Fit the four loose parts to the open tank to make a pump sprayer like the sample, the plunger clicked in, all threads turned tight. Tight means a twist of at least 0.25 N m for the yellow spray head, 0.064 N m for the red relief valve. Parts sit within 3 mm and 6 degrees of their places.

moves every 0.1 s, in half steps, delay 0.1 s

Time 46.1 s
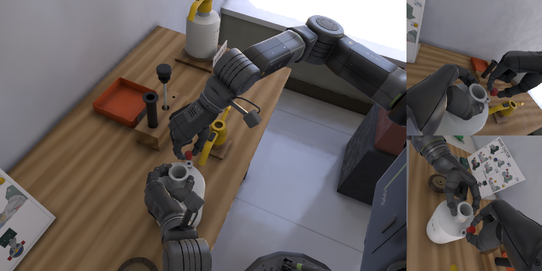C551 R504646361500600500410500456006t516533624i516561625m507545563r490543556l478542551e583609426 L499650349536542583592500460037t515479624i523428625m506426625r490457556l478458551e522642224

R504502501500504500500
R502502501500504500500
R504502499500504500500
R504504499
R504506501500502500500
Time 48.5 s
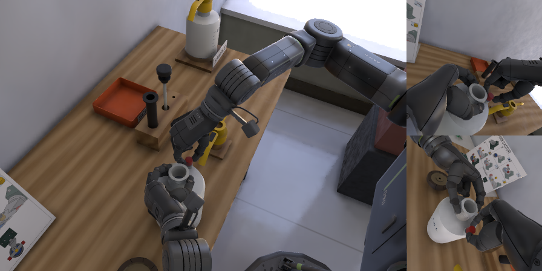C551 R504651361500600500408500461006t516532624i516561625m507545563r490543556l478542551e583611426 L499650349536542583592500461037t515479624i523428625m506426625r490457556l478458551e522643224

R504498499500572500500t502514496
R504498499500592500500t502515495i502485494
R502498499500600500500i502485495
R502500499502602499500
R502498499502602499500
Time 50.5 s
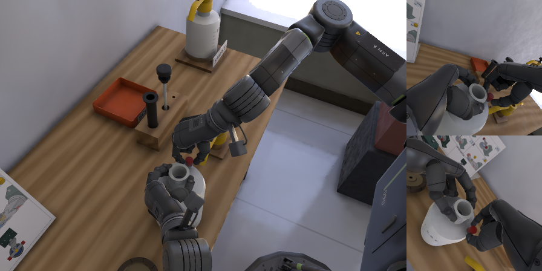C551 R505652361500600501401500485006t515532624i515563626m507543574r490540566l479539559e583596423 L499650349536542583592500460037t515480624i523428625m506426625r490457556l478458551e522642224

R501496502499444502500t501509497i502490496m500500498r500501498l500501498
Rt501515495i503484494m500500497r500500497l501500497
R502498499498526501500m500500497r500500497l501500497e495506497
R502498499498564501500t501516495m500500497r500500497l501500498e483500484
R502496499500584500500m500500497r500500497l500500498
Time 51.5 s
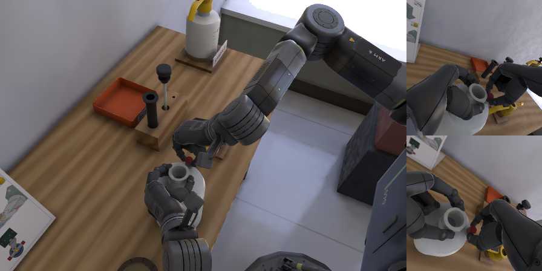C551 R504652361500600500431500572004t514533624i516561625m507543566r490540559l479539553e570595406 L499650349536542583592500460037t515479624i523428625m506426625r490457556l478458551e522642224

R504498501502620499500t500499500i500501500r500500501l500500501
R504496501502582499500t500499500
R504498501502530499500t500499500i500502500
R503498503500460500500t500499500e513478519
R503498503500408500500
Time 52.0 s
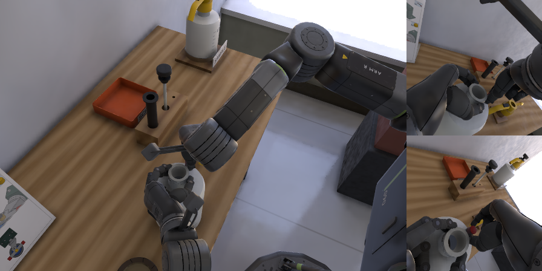C551 R504652361500600501470499595008t514531624i516564625m507543568r490540560l478539554e564594395 L499650349536542583592500460037t515480624i523428625m506426625r490457556l478458551e522642224

R505496503500382500500e550488590
R504498501500374500500
R504498501500374500500
R504498499500376500500t501501500i499500500m499500507r500500506l500500506
R502496499498390501500t501504500i500497500e552524565
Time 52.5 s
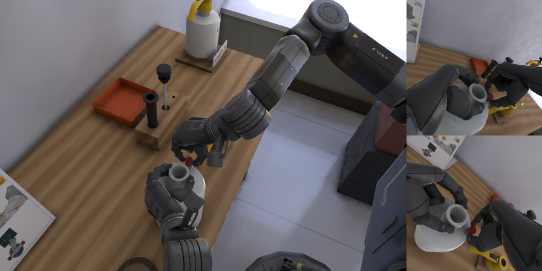C551 R505652361500600501402500519008t514530624i516564625m507543569r490540561l478539555e578594418 L499650349536542583592500460037t515480624i523428625m506426625r490457556l478458551e522642224

R502498501499402502500
R501496502499414502500t500501500i500498500
R500494500497444503500t500505498i500495498m500500499l501500499
R500496500497480503500t501511496i502489496m500500497r500500497l501500497
R502498501500526500500t501517495i502485495e497500497
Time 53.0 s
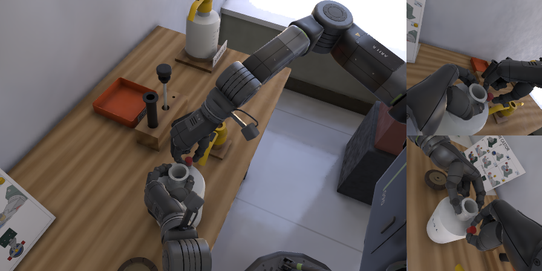C551 R504652361499600500408499461005t515532624i516561625m506543573r490540565l479539559e584600425 L499650349536542583592500461037t515480624i523428625m506426625r490457556l478458551e522643224

R504498499500562500500t501516495m500500497r500500497l501500497e486494485
R502496499500584500500m500500497r500500497l501500498
R502498499500600500500m500500497l500500498
R500498500500614500500m500500497r500500497l500500498
R500498500502620499500m500500497r500500497l500500498
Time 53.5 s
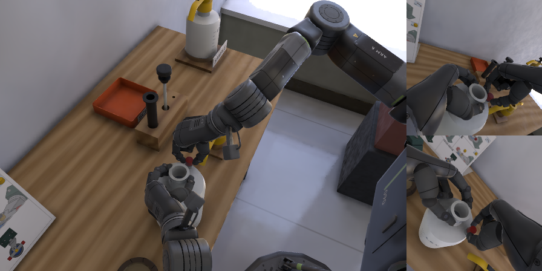C551 R505652361500600500406500535004t515533624i516561625m506544569r491540560l479539555e576596416 L499650349536542583592500460037t515479624i523428625m506426625r490457556l478458551e522642224

R501498502502624499500t502513496i502489496
R502498501502626499500t501505499i501496499m500500501r500500501l500500501
R502498501502620499500t500499500i500501500e449500398
R504498499502582499500t500499500
R504496501502530499500t500499500i499502500
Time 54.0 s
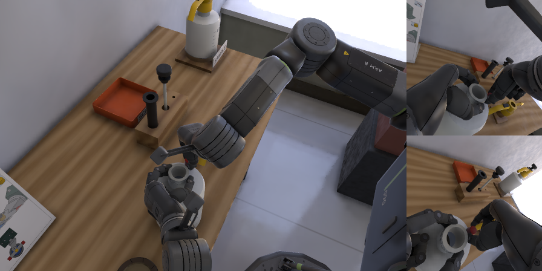C551 R504652361499600501479499598007t514531624i516562625m506544568r491540560l479539555e563595393 L499650349536542583592500461037t515480624i523428625m506426625r490457556l478458551e522642224

R505498503499462498500t501499500e514484523
R505498503499408498500i500501500
R505498503500380500500e551492594
R504496501498376501500
R504498499498376501500
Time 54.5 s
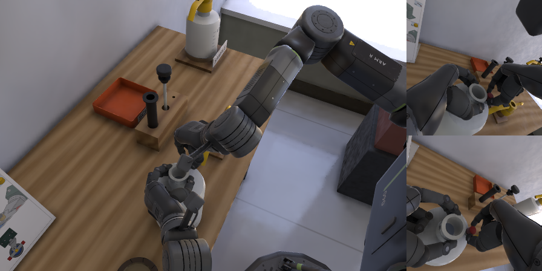C551 R504652361500600501419500559009t515530624i516564625m506544569r491540560l479539555e572592409 L499650349536542583592500460037t515480624i523428625m506426625r490457556l478458551e522643224

R502498499498378501500t500501500m500500506r499501506l500500505
R502498499501388502500t500504500i500497500e552522565
R502496501499402502500
R502496499499414502500t500499500m500500501r500500501
R501498502498444501500t500504499i500496499l501500500
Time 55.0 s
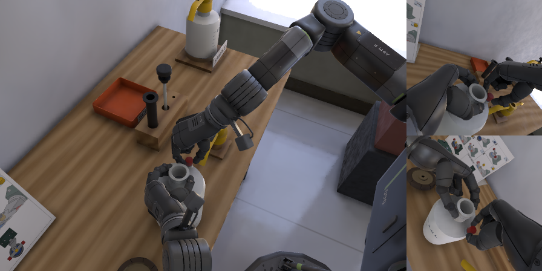C551 R505652361500600501405500470007t516531625i516563625m506544574r490540566l478539560e584598424 L499650349536542583592500460037t515480624i523428625m506426625r490457556l478458551e522642224

R501498502498480501500t500511497i501490497m500500497r500500497l501500498
R502498501498526501500t501518494i502485495e495502495
R502498499498564501500m500500497r500500497l501500497e486498487
R502496499500584500500t501517495i503485495m500500497r500500497
R502498499500598500500m500500497l501500497
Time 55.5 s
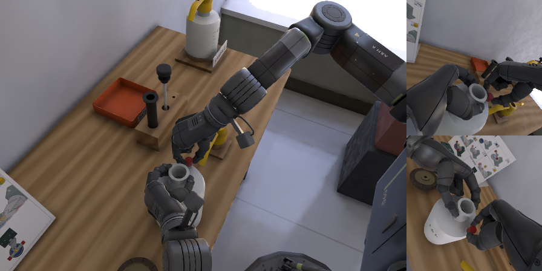C551 R505652361500600500400500497004t515533624i516561625m506544571r490540562l479539557e581598422 L499650349536542583592500461037t515479624i523428625m506426625r490457556l478458551e522643224

R500498500502612499500m500500497r500500497
R500498500502622499500m500500497l500500498
R500498500502626499500t502513496i501488496l500500498
R502498501502626499500t501505499i500496499m500500501r500501500l501500500
R504498501502620499500t501500500i500501500r500500501l500500501e450504402
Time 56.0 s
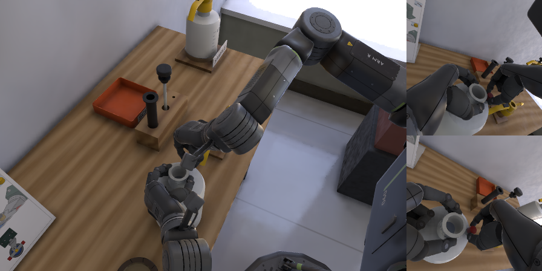C551 R504652361500600500448500585005t513532624i516561625m506544567r490540560l479540554e567595401 L499650349536542583592500461037t515480624i523428625m506426625r490457556l478458551e522643224

R504498501502582499500t501499500i500502500
R504498501502528499500t501499500i500502500r500500501l500500501
R503498503500462500500t501498500i500502500e514480521
R503498503500408500500i500502500
R504496501500380500500t500498500i500501500e550488590
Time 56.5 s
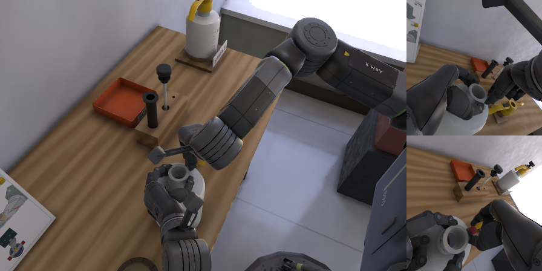C551 R504652361500600501452499588010t515529625i517564625m506544569r490540561l479540555e567592399 L499650349536542583592500460037t515480624i523428625m506426625r490457556l478458551e522642224

R506500500500374500500t500499499
R504498499500374500500t500498500m500500501r500500501
R502496499498378501500t500503500i498500500m500500506r500500505l500499504
R502496499498388501500t501505500i499497500e552522565
R502498501499404502500i499496500l500500503
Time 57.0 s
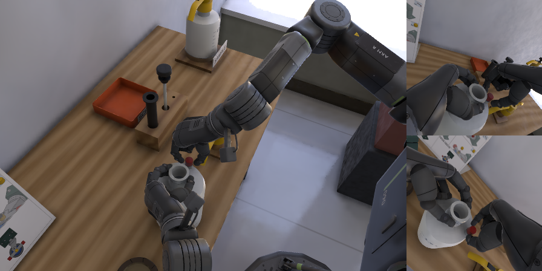C551 R505652361500600501400500501008t515531624i515564625m507544573r490540565l479539558e581596421 L499650349536542583592500460037t515480624i523428625m506426625r490457556l478458551e522643224

R502496499499414502500t500503500i500495500e527516532
R500496500499444502500t500504499i500497499
R500496500499476502500t500510497i502491497m500500497r500500498l500501498
R502498501498494501500t501517494i503485494r500500497l501500497
Rt500512496i501491497m500500497l501501497
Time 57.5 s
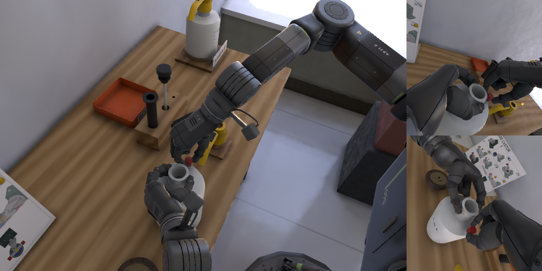C551 R505652361499600500408499460005t516533624i516561625m507544572r490540564l479540558e584598425 L499650349536542583592500461037t515480624i523428625m506426625r490457556l478458551e522642224

Rt499506498i500495498m500500497r500500497l501501498
R502496499500504500500m500500497r500500497l500500498
R502498501500532500500t500506498m500500497l500500498
R502498501500564500500m500500497r500500497l500500498e485482481
R502496499500584500500
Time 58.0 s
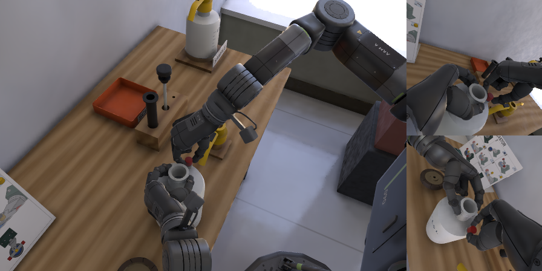C551 R505652361500600500402500481006t515532624i515562625m507544568r491540560l479540554e583596423 L499650349536542583592500461037t515479624i523428625m506426625r490457556l478458551e522642224

R502498499500598500500t501508498m500500497r500501498l500501498
R500498500500612500500t501510497i501492498m500500497r499501498
R500498500502622499500t501512496i502490497m500500497l500501498
R500496500502624499500t501510497i501491497
R500496500502626499500t500504499i500497499m500500501r501500500l501500500
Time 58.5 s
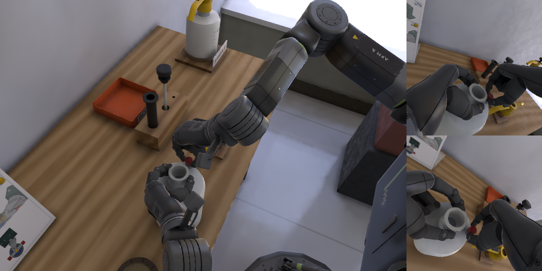C551 R504652361500600500430500571005t515532624i516561625m507544564r490541557l478541552e570591405 L499650349536542583592500461037t515479624i523428625m506426625r490457556l478458551e522642224

R502498501502622499500t501500500i500501500r501500501l500499501
R504498501502580499500t501499500i500502500e464522435
R504498501502528499500t501499500i500502500
R503500503499462498500
R502498501498408499500
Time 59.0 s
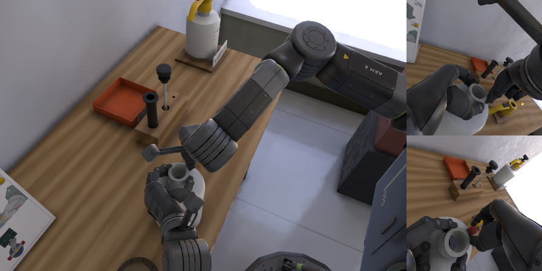C551 R504652361500600501470499595009t515530624i516564625m507544565r491541558l478540553e564593395 L499650349536542583592500460037t515480624i523428625m506426625r490457556l478458551e522643224

R504498501498382501500i500499500e550500597
R506498500500374500500i500499500
R504498501500374500500
R504498501498378501500t499500500i499501501m499499509r499499507l501499507
R504498501498388501500i500498501r499499508e554522566 Le500502500
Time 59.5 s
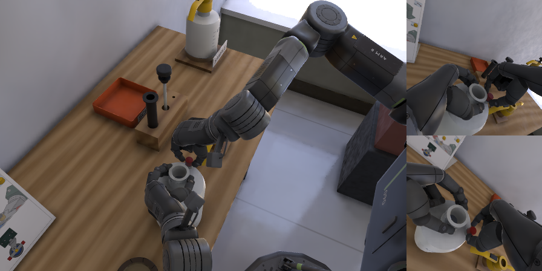C551 R504652361500600501402500519009t515530624i515564625m507544567r491540560l478540554e578596418 L499650349536542583592500460037t515480624i523428625m506426625r490457556l478458551e522642224

R502496501499402502500i500497500
R500496500499414502500t500504499e526514530
R502496499497444503500t501511498i501491497m500500498r500501498l500500499
R502496499498480501500t502517495i503486495m500500497r500500497l500500497
R502498499498526501500t502517495i503484494m500500497r500500497 Li499518495m499518494
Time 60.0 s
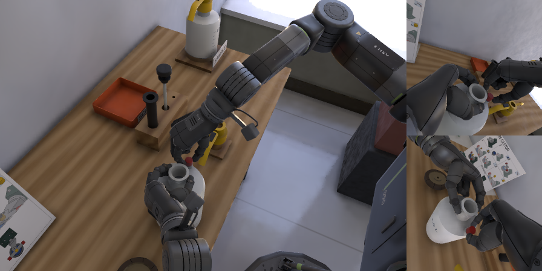C551 R504652361499600500408499461005t515532624i516561625m506543572r490540564l479539558e584599425 L499650349536542583592500461037t515480624i523428625m506426625r490457556l478458551e522643224

R502498499500562500500m500500497r500500497l501500497
R502498499500584500500t501516495m500500497r500500497
R502498499500600500500m500500497r500500497l501501498
R502498499500614500500t503517495m500500497r500500497l500500498
R500498500500620500500
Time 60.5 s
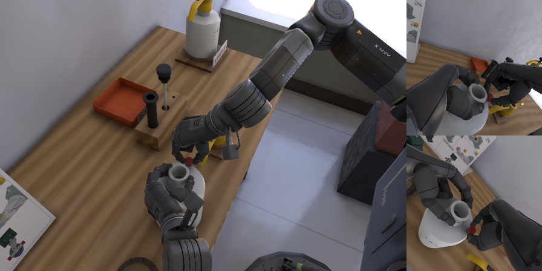C551 R504652361500600500406500535004t513532624i516560625m506544568r490540560l479540554e577591415 L499650349536542583592500460037t515479624i524428625m505426625r490457556l478458551e522643224

R500498500502626499500t504514496i501488496m500500498l500500498
R502498499502626499500t501505499i500496499m500500501r500501500l500501500
R502498499502620499500t500499500i500501500r500500501l500500501e444524403
R504498501502582499500t500499500e464534441
R504498501502530499500t501498500i500502500
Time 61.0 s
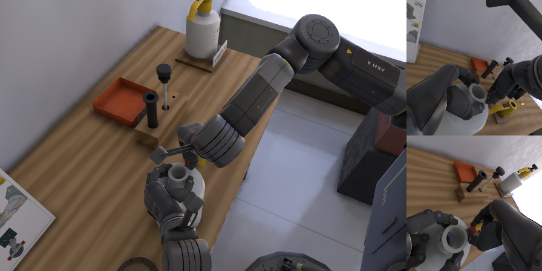C551 R504652361500600500478500598007t512531624i516562625m506544568r490540560l478540554e563594393 L499650349536542583592500461037t515480624i524428625m505426625r490457556l478458551e522643224

R505500503500462500500e515486525
R505498503500408500500t501499500
R505498503500382500500t500499500r500500501e548496591
R504498501500376500500
R504498499500376500500
